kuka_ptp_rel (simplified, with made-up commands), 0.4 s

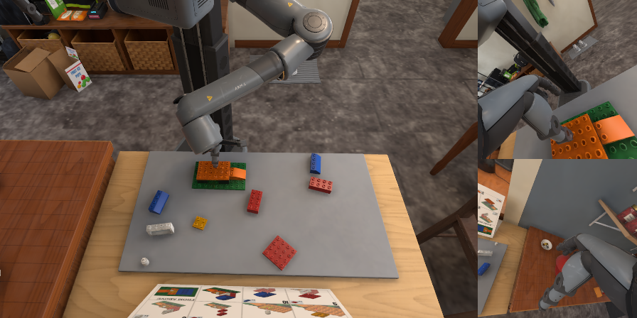R joints 97 40 -50 89 -112 102 -117, 526 43 476, 0 0 -100, 100 0 0, 96, tips 17 -13 122, 29 106 123, 6 107 125, -18 107 121. L joints 11 75 -29 115 104 -95 -114, 350 329 72, 1 -2 -100, 84 54 0, 51, tips 17 0 123, 28 -92 125, 6 -44 75, -13 -40 67. Torso joints 754. Base. Camera 768 633 743, -51 -27 -81, -45 89 -2

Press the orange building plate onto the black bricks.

R: PTP_REL {A1 -0.05, A2 -0.04, A3 -0.05, A4 -0.01, A5 -0.05, A6 -0.08, A7 0.02}
L: PTP_REL {A1 -1.64, A2 1.81, A3 1.03, A4 -1.34, A5 0.74, A6 -0.19, A7 -2.86}
L: GRIP(50.7)
